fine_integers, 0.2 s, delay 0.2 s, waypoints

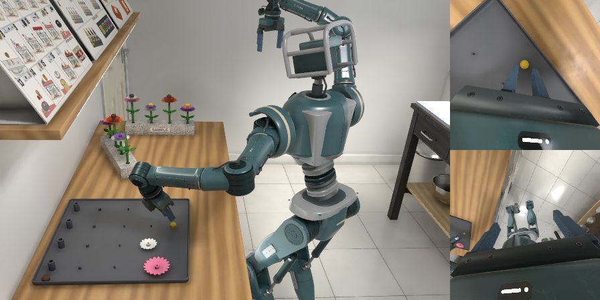R 395 -132 485, 0 0 -100, 0 -100 0, 110. L 143 574 63, -1 -44 -90, -100 2 0, 27. Base. Camera -841 1236 899, 66 -61 -45, -66 -75 4
39539,-13193,48460,-31405,24,10,11000,14334,57405,6340,19510,-19826,4534,2654,0,0,0

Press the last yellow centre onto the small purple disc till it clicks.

39524,-13238,48451,-31403,21,10,11000,14352,55569,3701,19662,-19680,4534,2654,-43,24,1
